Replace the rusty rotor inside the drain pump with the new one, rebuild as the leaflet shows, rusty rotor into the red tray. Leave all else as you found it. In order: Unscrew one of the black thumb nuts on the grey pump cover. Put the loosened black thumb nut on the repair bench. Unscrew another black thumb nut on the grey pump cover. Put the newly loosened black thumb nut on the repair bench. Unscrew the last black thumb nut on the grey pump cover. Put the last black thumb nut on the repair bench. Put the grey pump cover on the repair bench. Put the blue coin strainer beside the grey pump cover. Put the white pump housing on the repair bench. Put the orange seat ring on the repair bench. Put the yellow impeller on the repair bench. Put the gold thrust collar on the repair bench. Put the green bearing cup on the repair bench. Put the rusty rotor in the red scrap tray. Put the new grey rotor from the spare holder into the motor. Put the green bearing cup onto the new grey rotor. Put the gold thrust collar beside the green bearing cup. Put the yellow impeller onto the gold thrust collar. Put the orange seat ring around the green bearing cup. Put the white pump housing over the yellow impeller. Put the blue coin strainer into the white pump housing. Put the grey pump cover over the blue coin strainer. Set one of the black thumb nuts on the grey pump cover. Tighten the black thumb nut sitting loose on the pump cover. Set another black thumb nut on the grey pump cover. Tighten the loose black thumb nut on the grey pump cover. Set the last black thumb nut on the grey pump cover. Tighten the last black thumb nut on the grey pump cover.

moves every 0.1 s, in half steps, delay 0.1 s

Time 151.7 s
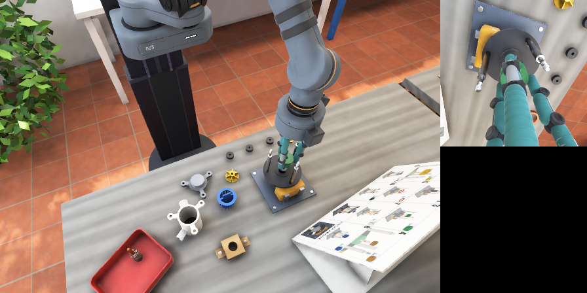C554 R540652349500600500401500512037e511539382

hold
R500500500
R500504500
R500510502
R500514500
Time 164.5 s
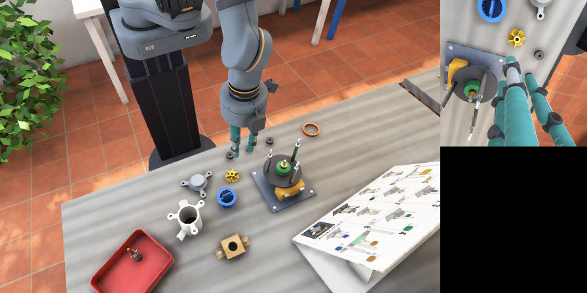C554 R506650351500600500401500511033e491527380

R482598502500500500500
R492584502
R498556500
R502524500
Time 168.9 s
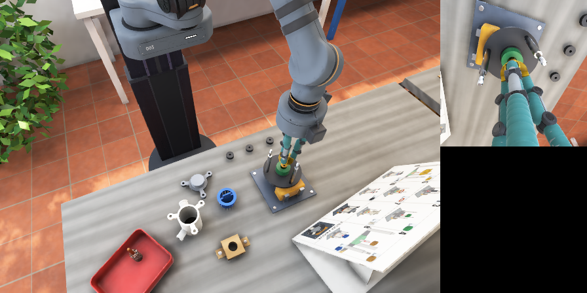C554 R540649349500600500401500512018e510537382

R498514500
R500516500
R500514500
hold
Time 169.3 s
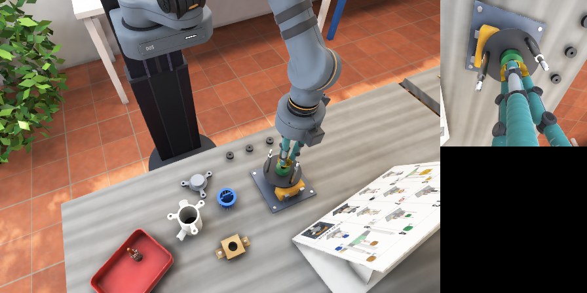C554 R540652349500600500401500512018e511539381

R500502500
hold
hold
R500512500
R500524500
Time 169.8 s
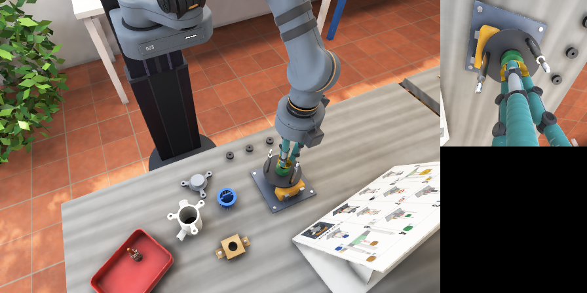C554 R540653349500600500401500512018e511540381

R502522500
R502514498
R500506500
hold
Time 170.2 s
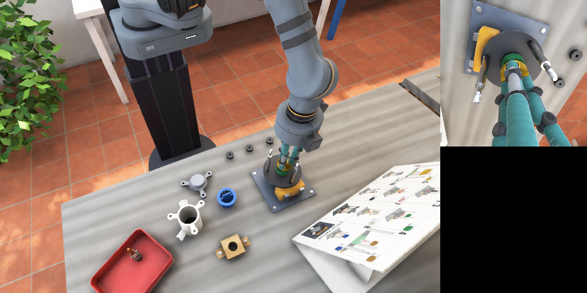C554 R540657349500600500401500512018e512542380

hold
R500502500500498500514
hold
hold
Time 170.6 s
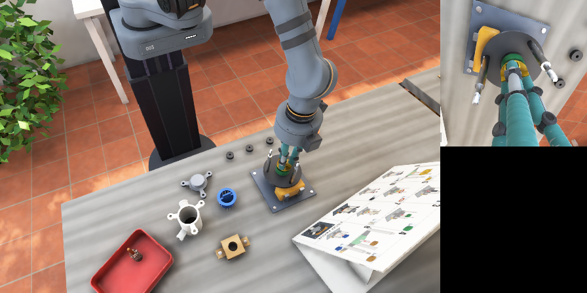C554 R540657349500600500401500511021e512542380

hold
hold
hold
R500482500
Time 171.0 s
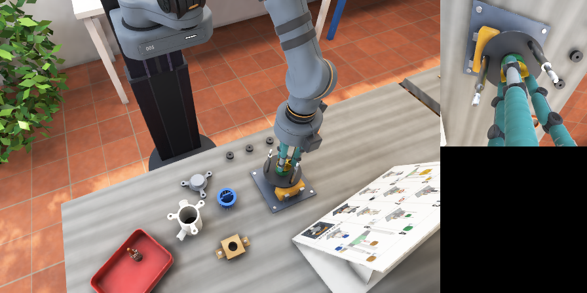C554 R540657349500600500401500511033e512542380

R500452500
R498424500e484460526
R498406500
R508410514
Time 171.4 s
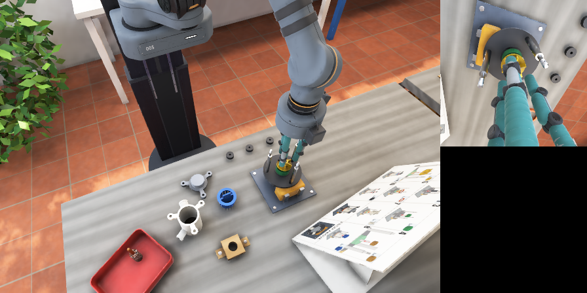C554 R540645349501600500401501511033e508533385

R524430536
R543456560500500502537
R555482578
R559500587
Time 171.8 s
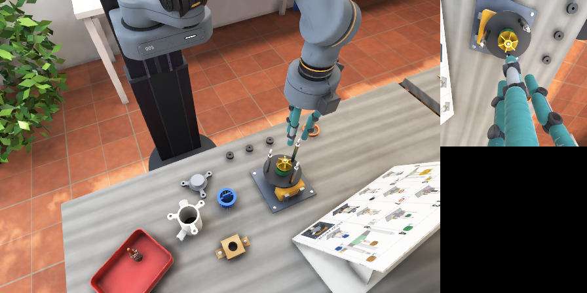C554 R547631358500600500401500511034e511527395

R559508585
R557516584
R557526582
R555538578
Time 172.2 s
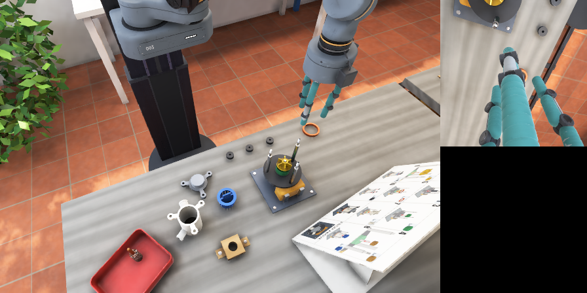C554 R561634379500600500401500511070e519529406

R551552574
R543566562
R534578550
R526588538
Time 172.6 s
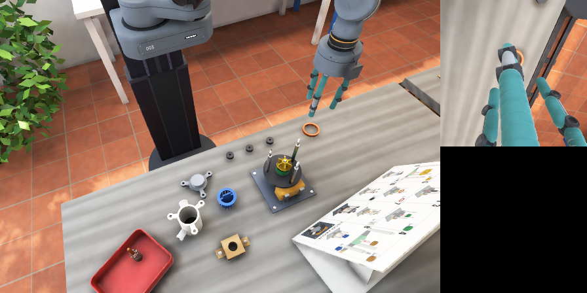C554 R569646392499600500401499511070e530537413

R520596526
R512592514
R506578506
R502552500
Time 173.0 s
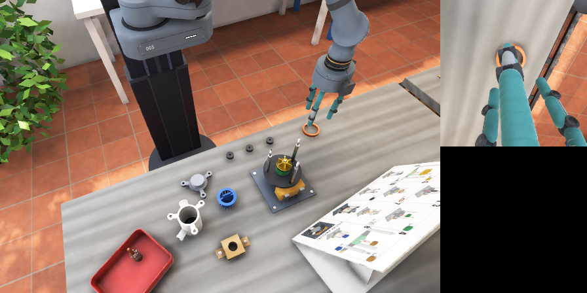C554 R573667398499600500401499511070e538551413

R500522498
hold
hold
R500500500
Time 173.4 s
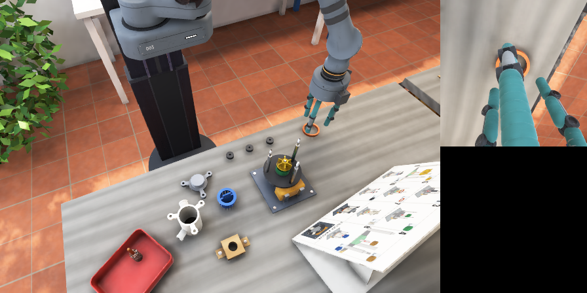C554 R573671398500600500401500511070e538552413

R500512500
R500532500
R502540500
R500534500
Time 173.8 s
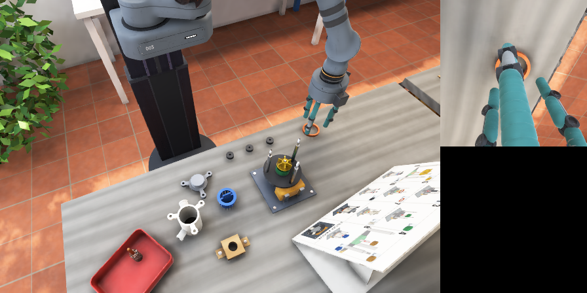C554 R573676398499600500401499511070e540557412

R500522500
hold
hold
hold
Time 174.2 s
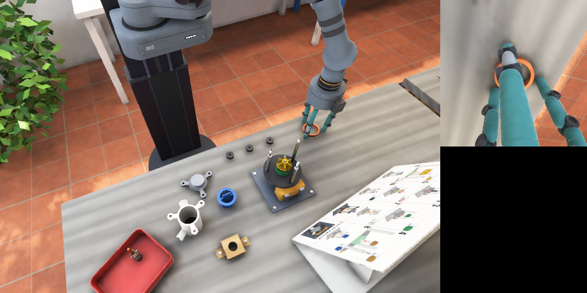C554 R573680398500600500401500511070e540559412

R500500500500500500480
hold
hold
hold
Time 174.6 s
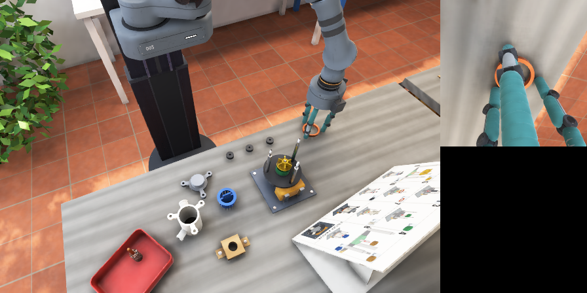C554 R573680398500600500401500511058e540559412

hold
hold
R500500500500500500492
hold
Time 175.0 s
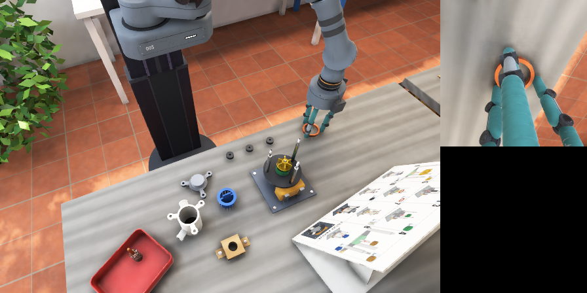C554 R573680398500600500401500511056e540559412

R500482500
R500450498
R496422496
R492404492
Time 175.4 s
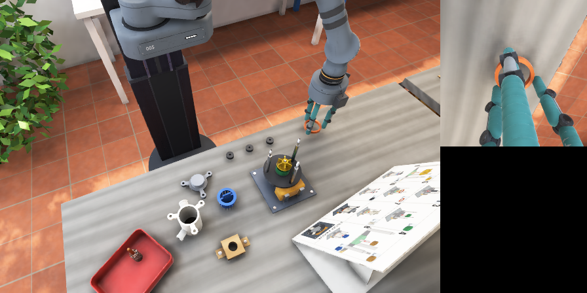C554 R573670397500600499401500511056e537551412

R488398484
R482400476
R476406464
R468412452
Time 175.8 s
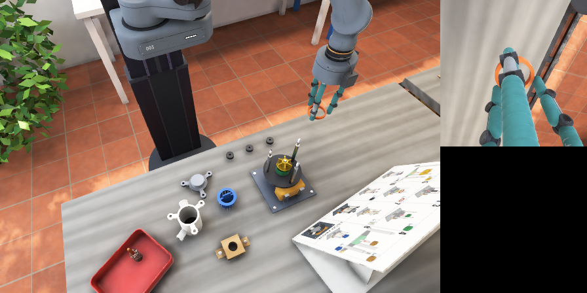C554 R569648392501600499401501511056e528536412

R459424442
R451438430
R445454420
R443468416
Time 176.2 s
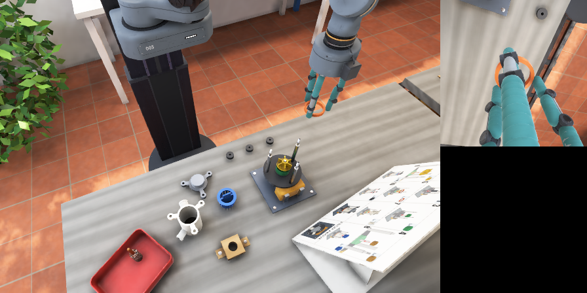C554 R559633377500600500401500511056e518528405

R441480415
R441492413
R441502413
R441512415
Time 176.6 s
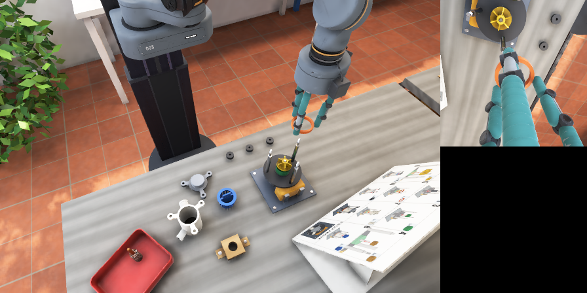C554 R547631358500600500401500511056e509528393

R455538434
R478574466
R496586492
R502574500
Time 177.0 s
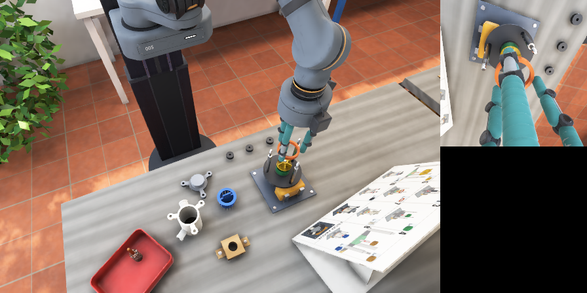C554 R540645349500600501401499511056e509535383

R502548502
hold
R500502502
hold
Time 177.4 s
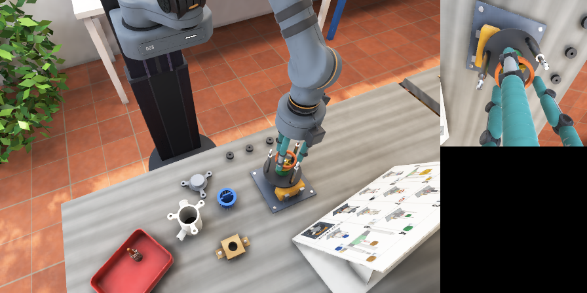C554 R540651349500600500401500511056e510538382

hold
hold
R500522500
R500542500
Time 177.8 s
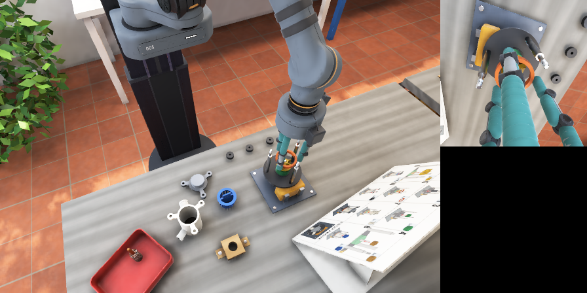C554 R540654349500600500401500511056e511539381

R500548500
R502542500
R502532502492500504500
R502522504488500508500
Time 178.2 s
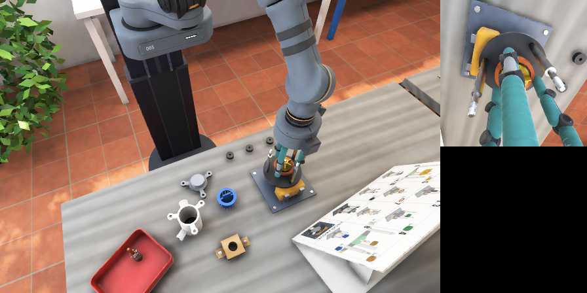C554 R540662349498600498401499511056e514545380

R504514504490500506500
R502510502
R496506498
R494502496
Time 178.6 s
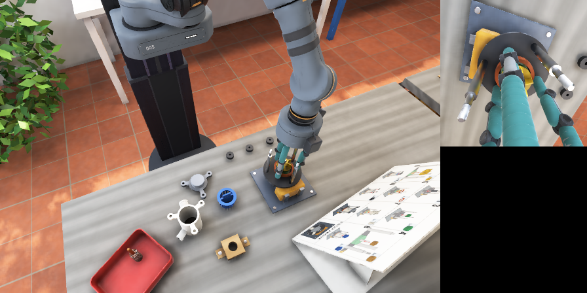C554 R541664349496600494401496511056e517546382

R496504496506500498500
R500506498510500494500
R500506498508500492500
R500506500506500494500
